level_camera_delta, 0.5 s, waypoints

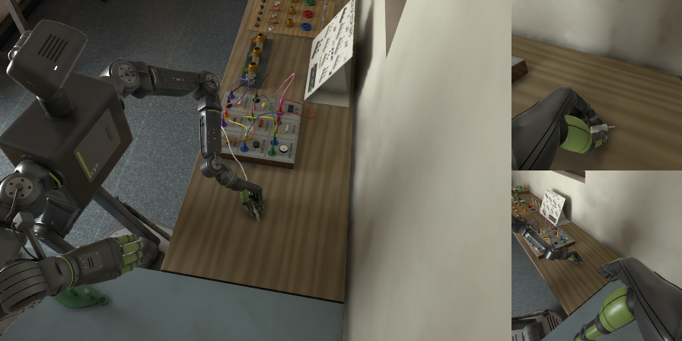R -291 795 366, -16 87 47, 94 -1 34, 96, tips 15 -12 123, 21 106 124, 4 106 125, -13 107 122, -28 104 102. L 32 1231 711, 26 71 -66, -93 1 -36, 1, tips 16 -34 125, 16 -57 126, 7 -43 72, -10 -40 63, -22 -40 57. Base. Camera 1247, 2 81 59, 100 -2 0

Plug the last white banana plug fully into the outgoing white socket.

R500500501t500500500i500500500 L500483500500500501499t500494498i501506498m500500495r500499496l500499497 B500500500
